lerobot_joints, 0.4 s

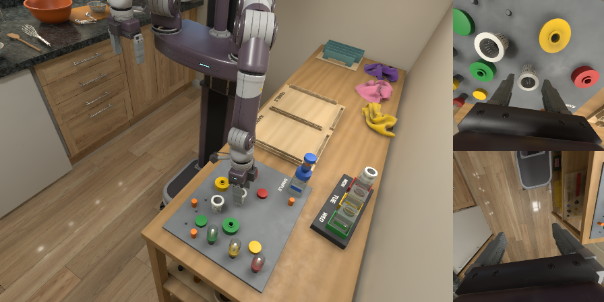R joints -13 5 6 131 0 38 13, 326 -127 1196, 0 0 -100, 0 100 0, 94. L joints 28 50 30 83 -33 15 99, 407 411 928, -1 16 -99, -100 -9 0, 58. Torso joints 882. Base. Camera 940 590 1641, -65 -31 -69, -52 85 10
{"right_j1.pos": -13.0, "right_j2.pos": 4.8, "right_j3.pos": 6.4, "right_j4.pos": 131.0, "right_j5.pos": 0.0, "right_j6.pos": 37.9, "right_j7.pos": 13.0, "right_grip.pos": 100, "left_j1.pos": 28.1, "left_j2.pos": 50.3, "left_j3.pos": 29.9, "left_j4.pos": 83.1, "left_j5.pos": -33.2, "left_j6.pos": 15.3, "left_j7.pos": 99.0, "left_grip.pos": 61, "t1.pos": 881.8, "forward.pos": 0.0, "left.pos": 0.0, "turn_left.pos": 0.0}

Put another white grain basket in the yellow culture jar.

{"right_j1.pos": -12.9, "right_j2.pos": 4.8, "right_j3.pos": 6.4, "right_j4.pos": 131.0, "right_j5.pos": 0.0, "right_j6.pos": 37.9, "right_j7.pos": 12.9, "right_grip.pos": 100, "left_j1.pos": 28.1, "left_j2.pos": 50.5, "left_j3.pos": 29.7, "left_j4.pos": 83.1, "left_j5.pos": -32.9, "left_j6.pos": 15.4, "left_j7.pos": 98.6, "left_grip.pos": 38, "t1.pos": 881.8, "forward.pos": 0.0, "left.pos": -0.1, "turn_left.pos": 0.0}
